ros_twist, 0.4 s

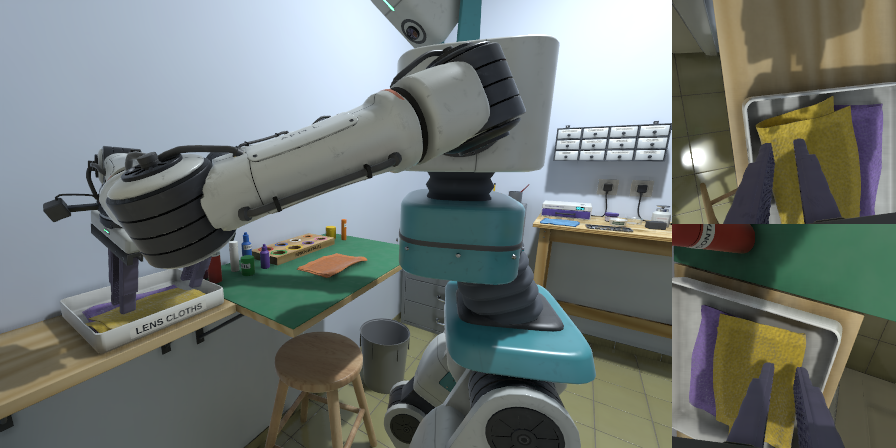R 585 95 72, 33 12 -94, -92 26 -29, 22. L 621 230 72, 28 -8 -96, 92 -26 29, 22. Base. Camera 71 628 336, 31 -93 -21, -95 -31 -1

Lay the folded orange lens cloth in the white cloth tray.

right_twist: {linear: {x: -0.011, y: -0.011, z: 0.062}, angular: {x: 0.01, y: 0.02, z: -0.06}}
right_gripper: {position: 0.022}
left_twist: {linear: {x: -0.003, y: -0.013, z: 0.062}, angular: {x: 0.01, y: 0.01, z: -0.06}}
left_gripper: {position: 0.022}
cmd_vel: {linear: {x: 0.000, y: 0.000}, angular: {z: 0.000}}
